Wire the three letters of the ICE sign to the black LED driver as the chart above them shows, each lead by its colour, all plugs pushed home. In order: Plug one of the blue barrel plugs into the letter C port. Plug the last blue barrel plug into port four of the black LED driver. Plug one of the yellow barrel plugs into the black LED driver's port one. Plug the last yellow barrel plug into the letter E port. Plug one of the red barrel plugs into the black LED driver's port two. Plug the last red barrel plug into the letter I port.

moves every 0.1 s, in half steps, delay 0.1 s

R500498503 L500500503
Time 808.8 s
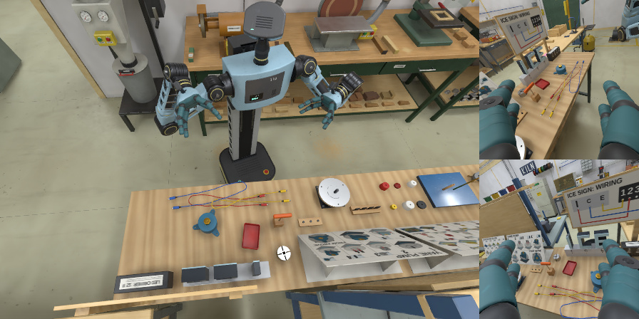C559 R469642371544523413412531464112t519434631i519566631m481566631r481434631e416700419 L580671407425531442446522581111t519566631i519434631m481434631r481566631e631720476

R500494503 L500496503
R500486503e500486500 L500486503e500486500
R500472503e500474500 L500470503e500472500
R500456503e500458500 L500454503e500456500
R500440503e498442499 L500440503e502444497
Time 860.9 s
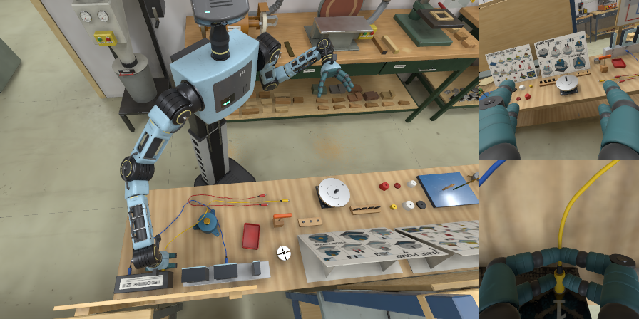C559 R424753274500600500599500510000t519496608i519506608m481511608r481489608e407678346 L610670444512531406403522495111t519566631i519434631m481434631r481566631e542697493

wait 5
R499498504
hold
hold
Rm500484487
Rt500504495i500491491m500489491r500510491
Rt500493499i500504498m500500498r500499498
Rt500487501i500514501m500509501r500491501
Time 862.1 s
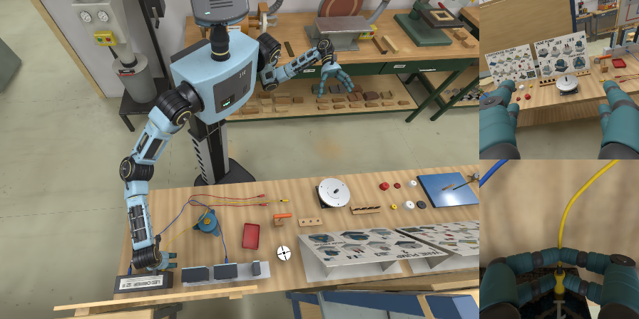C559 R424753274500600500599500510000t519495608i519506608m481511608r481489608e407678346 L610670444512531406403522495111t519566631i519434631m481434631r481566631e542697493

Rt500487501i500516502m500510501r500490501
Rt500487502i500514502m500510502r500490502
Rt500494501i500506501m500505501r500495501
Rm500501500
R500496503
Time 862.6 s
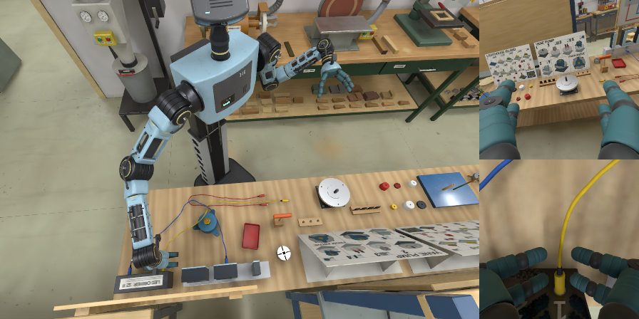C559 R424753274500600500599500510027t519479609i519522609m481522609r481478609e407678346 L610670444512531406403522495111t519566631i519434631m481434631r481566631e542697493

R501480506r500501500
R506460512500498500500
R530442530496492505500
R559434552492486511500
R591442571487478518500
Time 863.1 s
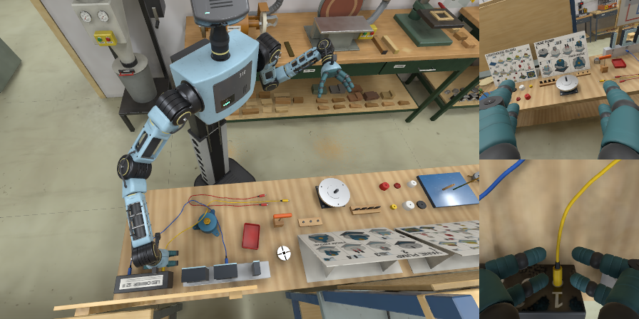C559 R428745277498600498599503514027t519479609i519522609m481521609r481479609e403677349 L610670444512531406403522495111t519566631i519434631m481434631r481566631e542697493

R614452581482472524500
R627464583478466529500
R635470584474464531500e516508489
R635478584474460528500e532514477
R637480583475460526500e550526473
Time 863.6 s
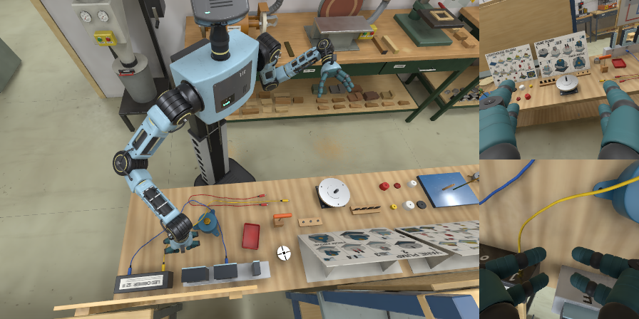C559 R452737293480596480591526533027t519479609i519522609m481521609r481479609e403677350 L610670444512531406403522495111t519566631i519434631m481434631r481566631e542697493

R636482582479458522500e563536473
R635484579482456517500e574544478
R635488579488454509500
R635492577493452502500
R635494577497452498500
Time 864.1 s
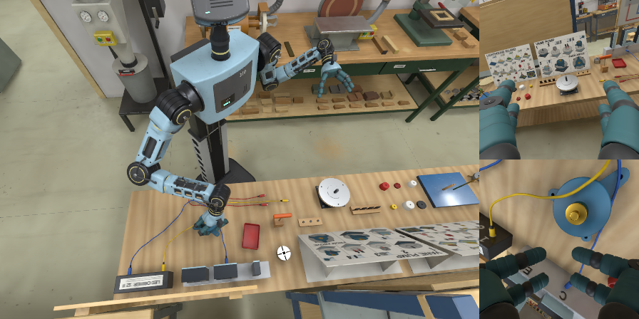C559 R480734308478590462573541554027t519479609i519522609m481521609r481479609e417685346 L610670444512531406403522495111t519566631i519434631m481434631r481566631e542697493

R633496575498452496500
R633498575496452495500
R633500575496450495500
R633504575500450490500
R632506574505448486500
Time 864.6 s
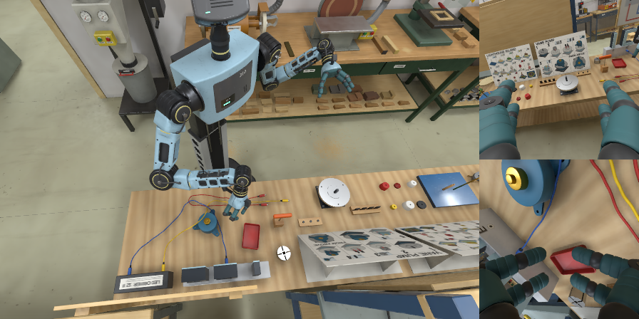C559 R507734323494589455552541575027t519479609i519522609m481521609r481479609e435692346 L610670444512531406403522495111t519566631i519434631m481434631r481566631e542697493

R632508574512446481500
R630508573517446478500
R630512573519446474500
R630512573520448473500e555510517
R630516573520448473500e558508519
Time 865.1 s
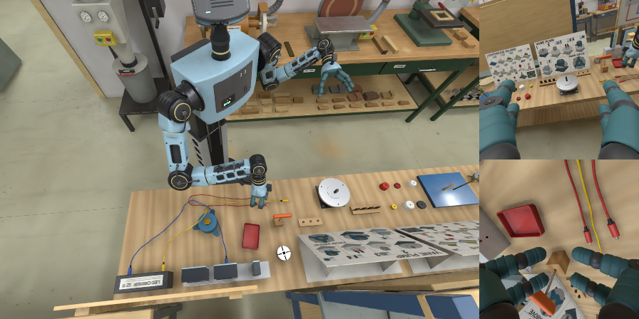C559 R535736338521592466526528592027t519479609i519522609m481521609r481479609e448695348 L610670444512531406403522495111t519566631i519434631m481434631r481566631e542697493

R629518572519452474500
R621522566515458476500
R605528559512466481500
R579530545508476486500
R553530530504484491500
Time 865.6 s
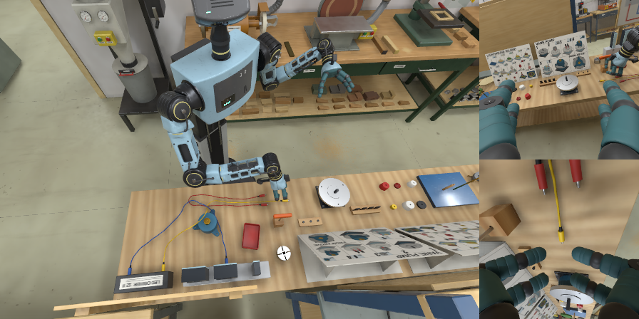C559 R559741351540590483502517598027t519479609i519522609m481521609r481479609e461695352 L611670444512531406403522495111t519566631i519434631m481434631r481566631e542697493

R527522518
hold
hold
hold
R498500499501500498500
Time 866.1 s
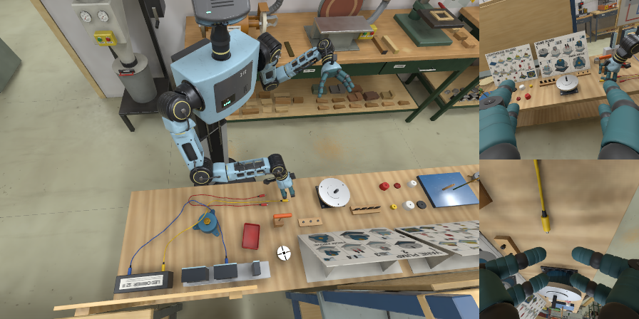C559 R563744353542590486499516599027t519479609i519522609m481521609r481479609e464695353 L610670444512531406403522495111t519566631i519434631m481434631r481566631e542697493

hold
hold
R491510498502500507500
R485522496505500516500
R480530493510502527500
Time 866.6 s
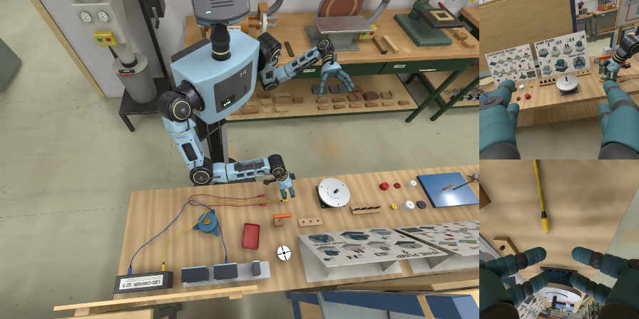C559 R563745353540591487498515599027t519479609i519522609m481521609r481479609e464695353 L610670444512531406403522495111t519566631i519434631m481434631r481566631e542697493

R477534490512502537500
R475534486513502542500
R476532485514502545500
R478534479514502545500
R476536475515502544500
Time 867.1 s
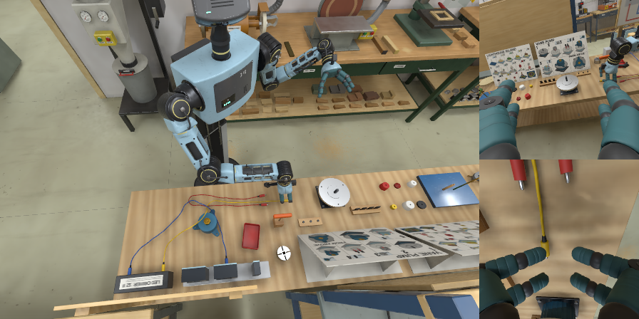C559 R558753350513599495497505600027t519479609i519522609m481521609r481479609e474691354 L611670444512531406403522495111t519566631i519434631m481434631r481566631e542697493

R478540469510502533500
R481544468507500520500
R486542475
R491534486
R493520492
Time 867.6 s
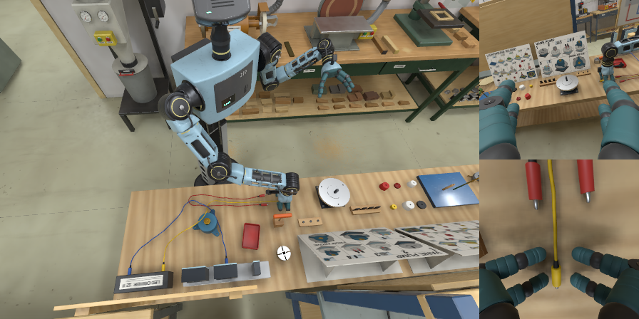C559 R555762345497600501497499600027t519479609i519522609m481521609r481479609e482687355 L611670444512531406403522495111t519566631i519434631m481434631r481566631e542697493

R497510498
Rr500499501
hold
Rm500500501r500498501
Ri500499500
Rt500505500i500495500m500496501r500504501
hold
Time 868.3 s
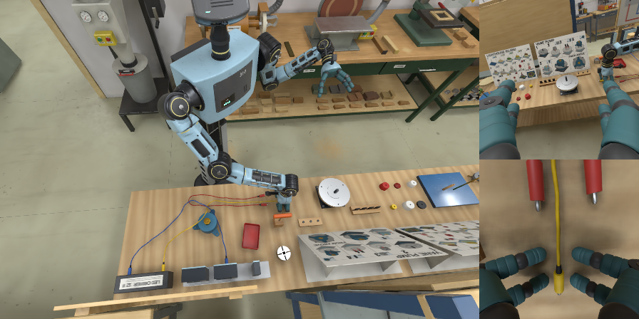C559 R555762345498600500497500600025t519480609i519520609m481520608r481480608e483687355 L610670445512531406403522495111t519566631i519434631m481434631r481566631e542697493

Rt500505500i500495500m500496501
Rt500505500i500495500m500496501r500504501
Rt500505500i500495500m500496501r500504501
Rt500505500i500495500m500496501r500504501
Rt500505500i500495500m500496501r500504501
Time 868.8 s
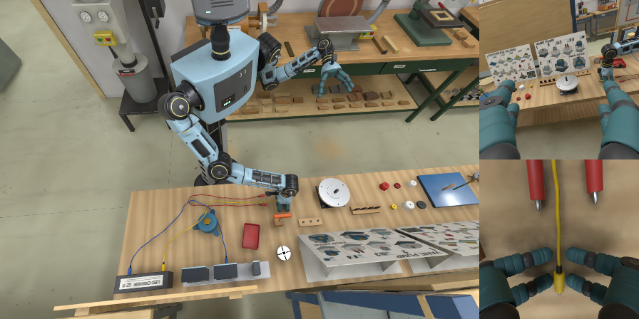C559 R555762345498600500497500600010t519487609i519513609m481514608r481486608e483687355 L610670444512531406403522495111t519566631i519434631m481434631r481566631e542697493

Rt500504500i500496500m500501501r500499501
Rt500505500i500495500
Rt500505501i500495501
hold
Rt500499500i500499500
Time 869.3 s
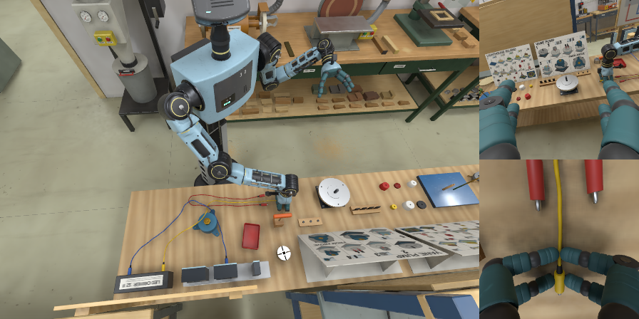C559 R555762345498600500497500600000t519494609i519508609m481514608r481487608e483687355 L610670444512531406403522495111t519566631i519434631m481434631r481566631e542697493

Rt500504496i500493494m500493496r500507496
Rt500509493i500486489m500486491r500514491
Rt500512489i500483484m500482486r500517486
Rt500511491i500484486m500484488r500516488
hold
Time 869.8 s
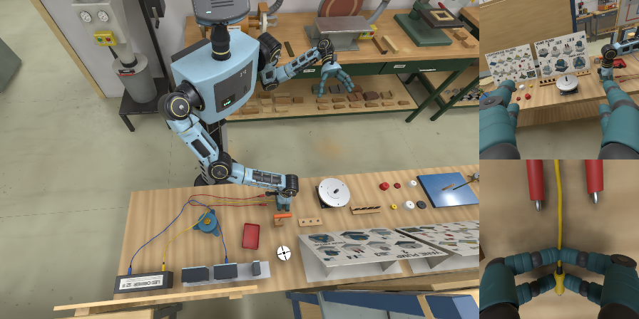C559 R555763345498600500497500600000t519495607i519506607m481511607r481489607e483687355 L610670444512531406403522495111t519566631i519434631m481434631r481566631e542697493

hold
R496484505
R493462512500502497500
R476432519497510490500
R449410522494518481500
R413408512491528468500
